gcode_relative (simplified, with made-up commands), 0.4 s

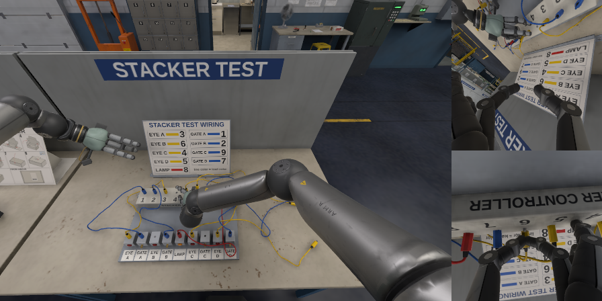R 577 138 76, 78 9 -61, -9 100 3, 0, tips 0 -9 142, 23 79 144, 0 3 141, -23 86 142. L 614 364 315, 22 -72 -65, 61 62 -49, 23, tips 0 21 145, 23 -102 129, 0 -19 147, -23 -99 133. Base. Head 0 45. Camera 134 2 790, 71 0 -71, 0 -100 0

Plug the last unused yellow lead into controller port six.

T1 G91 G1 X0.1 Y0.0 Z-3.3
T1 M100 (thumb) 0.0 -3.8 2.9
T1 M100 (index) 0.0 2.6 -0.8
T1 M100 (middle) 0.0 7.3 9.0
T1 M100 (ring) 0.0 1.9 -1.5
T2 G91 G1 X0.5 Y0.1 Z-0.4 A0.0 B0.0 C0.0 S22.9
M100 (base) -0.1 -0.1 0.0
